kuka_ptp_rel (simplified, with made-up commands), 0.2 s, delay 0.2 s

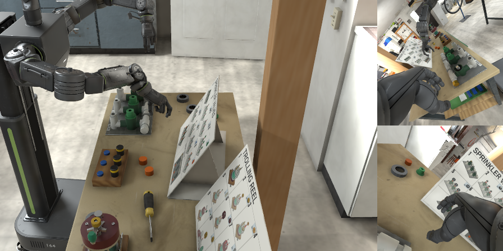R joints 99 41 -111 108 54 -62 79, 563 -139 107, 0 0 -100, 100 0 0, 51, tips 13 7 105, 20 71 106, 6 71 105, -8 34 55, -18 33 50. L joints 114 77 -110 109 123 -66 -49, 443 281 203, 1 0 -100, -26 97 0, 31, tips 13 -17 105, 20 -61 105, 6 -61 105, -9 -34 55, -18 -32 50. Torso joints 737. Base. Camera 798 -1506 995, -7 82 -56, 100 9 1

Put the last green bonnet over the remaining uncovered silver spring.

R: PTP_REL {A1 -0.08, A2 -0.01, A3 -0.02, A4 -0.25, A5 0.08, A6 0.18, A7 -0.17}
L: PTP_REL {A1 -0.07, A2 -0.24, A3 -0.03, A4 -0.18, A5 0.03, A6 0.07, A7 0.02}
SET_base({forward 0.3, left 0.6, turn_left 6.56})
